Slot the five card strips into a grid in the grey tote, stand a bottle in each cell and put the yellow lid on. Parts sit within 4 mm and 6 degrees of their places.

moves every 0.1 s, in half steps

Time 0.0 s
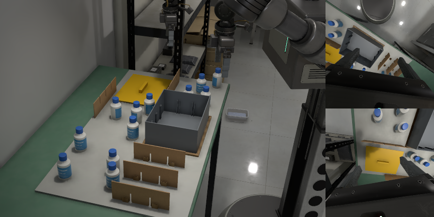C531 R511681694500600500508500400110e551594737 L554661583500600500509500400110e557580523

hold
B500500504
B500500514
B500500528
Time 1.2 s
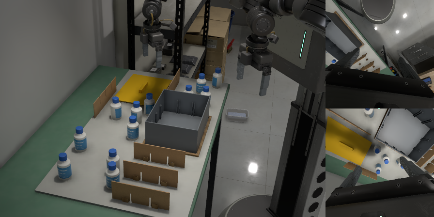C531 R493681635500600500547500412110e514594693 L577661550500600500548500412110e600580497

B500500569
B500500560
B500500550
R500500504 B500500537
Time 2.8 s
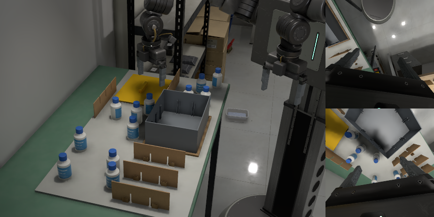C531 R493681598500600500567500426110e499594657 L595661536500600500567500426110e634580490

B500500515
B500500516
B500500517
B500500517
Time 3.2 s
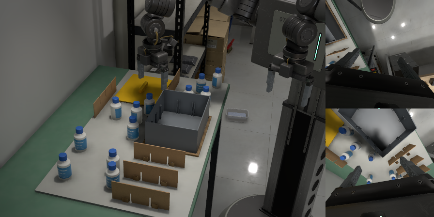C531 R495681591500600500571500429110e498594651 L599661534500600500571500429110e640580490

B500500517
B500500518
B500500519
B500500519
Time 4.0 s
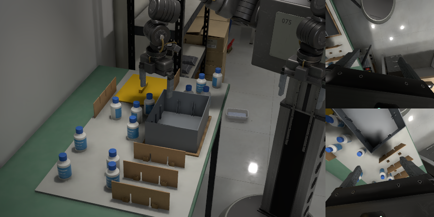C531 R499681576500600500578500437110e495594635 L609661530500600500578500437110e653580490

B500500518
B500500516
B500500515
B500500514
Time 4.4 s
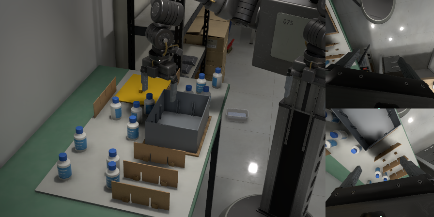C531 R501681569500600500581500441110e495594628 L613661528500600500581500441110e660580491

B500500514
B500500512
B500500511
B500500510
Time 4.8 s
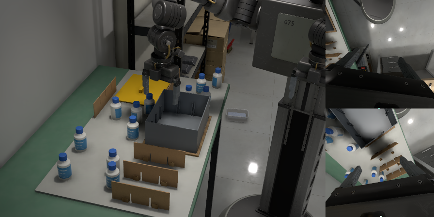C531 R503681564500600500583500444110e495594623 L616661527500600500583500444110e664580491

B500500509
B500500507
B500500505
B500500503
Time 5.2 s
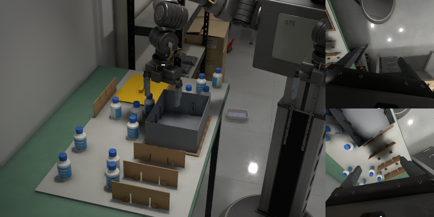C531 R504681562500600500584500445110e495594620 L618661527500600500584500445110e667580492

hold
hold
hold
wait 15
R492502509500500500460 L491504499500496500460
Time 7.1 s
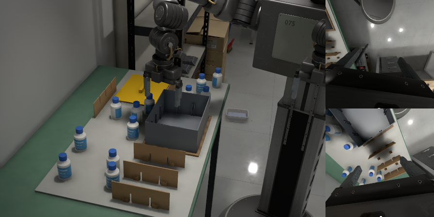C531 R504681561500600500584500445110e495594619 L618661527500600500584500445110e667580492

R482506522500498500460 L480510498501488498460e484494507
R466510542500496500460 L461518495503478499460e471486518
R452514558500494500460 L446524494503472499460e462484524
R441518572500492500460 L433530491503466499460e449502519
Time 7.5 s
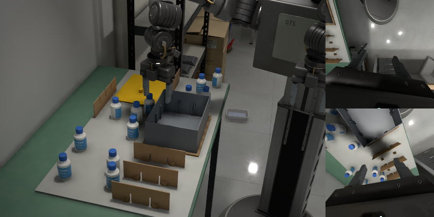C531 R498683568500600500585500447071e492596627 L611664526501600502590500457067e662578494

R435520578500492500470 L429532491503462499473
R433520581500492500500 L427534490504460500500
R434520580500492500500 L427536490504460500500
R434520580500492500500e494524573 L428538488504460500500
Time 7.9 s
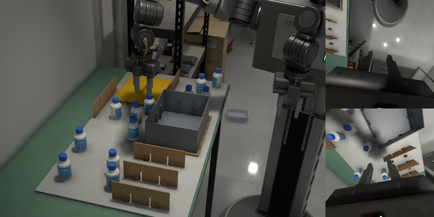C531 R487686582500600500587500452041e489602643 L599670524501600504598500478040e651583496

R433518581502492501500 L427538490504460500500
R434520584502492501500 L429538491504460500500
R435520582500492500500 L429538491503460502500
R433520581499492502500 L429540491503460502500
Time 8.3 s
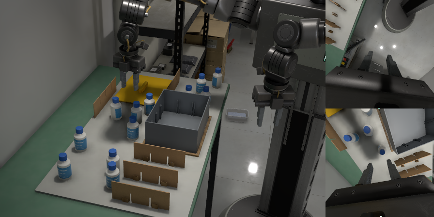C531 R472691601501600500590499457041e489607657 L583679522500600508600499510040e640592498

R434520580501492503500 L431540492503462502500
R434522580502492501500e506522545 L432542490503462502500
R434522580502492501500e505522535 L432542490503460502500
R434524580502492501500e505520531 L432546490503460502500
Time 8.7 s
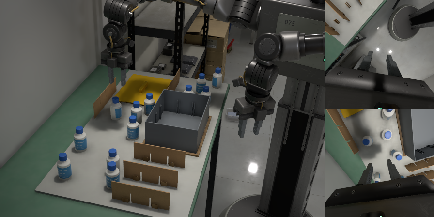C531 R459695617501600500593499463041e490613666 L569687520497599510593499536040e630601501

R434526580502492501500e504528528 L433548491502460504500
R434528577499492502500 L436550490502460504500
R434530580499494502500 L439554489502460504500
R436534576502494501500e498526503 L442556492502462504500
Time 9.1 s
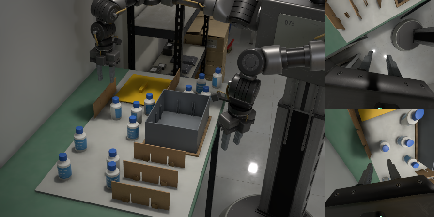C531 R446701633501600499595499468041e491618671 L556697518493599511580499560040e621611506

R437538575502492501500e493530491 L447560492502462504500
R445546565502492501500 L456562492502462504500
R454548554501494503500 L467562492502466504500
R469542533501494503500 L481550496501474505500
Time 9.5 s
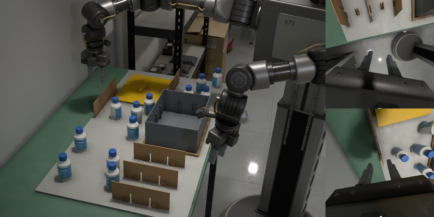C531 R435710646501600500596499472041e489623668 L547709517488599511563499578040e615622511

R485532517 L492534498500482504500
R496516502e498514496 L500516500
Re499510502 L502506501500496500500
R500500500
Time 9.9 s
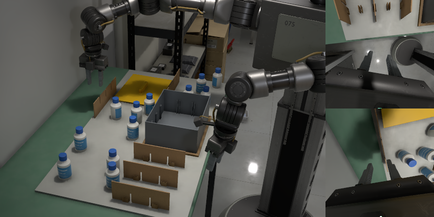C531 R433714649500600500597500474041e489626666 L546714517486599510556500583040e615627511

hold
L500500500
B496500500
B484500500
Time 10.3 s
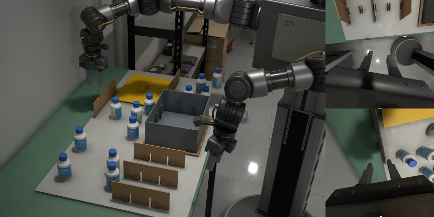C531 R433714649500600500596500474041e489626667 L545714517486599510556500583040e615627511

B469500500
B462500500
B466500500
B480500500
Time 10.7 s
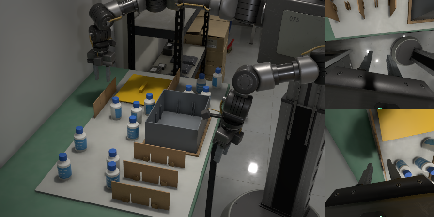C531 R441714661500600500596500474041e496626678 L553713529486599509556500583040e622627522

hold
hold
hold
hold
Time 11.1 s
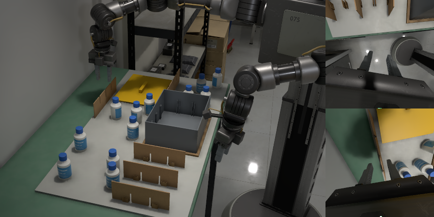C531 R440715660500600500597500474041e497626679 L553715528486599510555499583040e623627524

hold
hold
hold
hold
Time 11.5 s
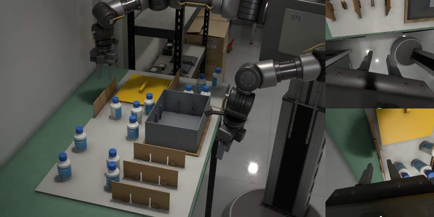C531 R442714662500600500596500474041e497626679 L554713530486599509556500583040e623626524

hold
hold
hold
hold
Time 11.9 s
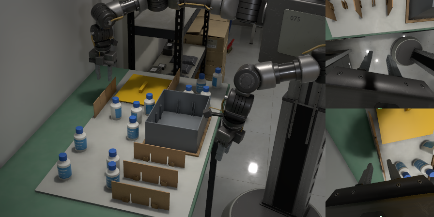C531 R441714661500600500597500474041e497626679 L554713529486599509556500583040e623627524

hold
hold
hold
hold
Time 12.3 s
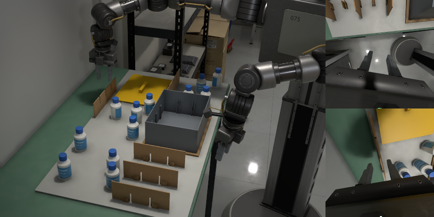C531 R441714661500600500597500474041e497626679 L554714529486599510556500583040e623627524

R502510501500500500484
R503524502
R502546501
R501562503e498538492
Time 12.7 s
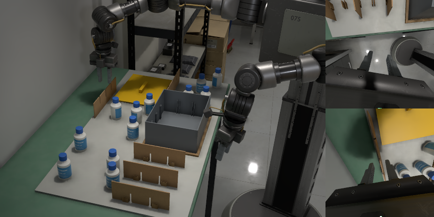C531 R441719661500600500596500474025e497628678 L554713529486599509556500583040e623627524

R499562502
R501552503
R500536500
R502524501
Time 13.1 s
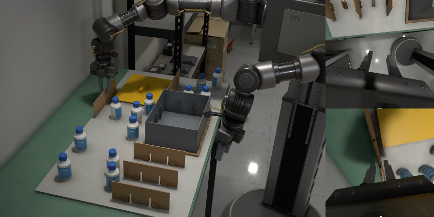C531 R441730662500600500597500474025e496634676 L554714529486599509556500583040e623626524

R501512498
R501508498500500500476
hold
R500504500
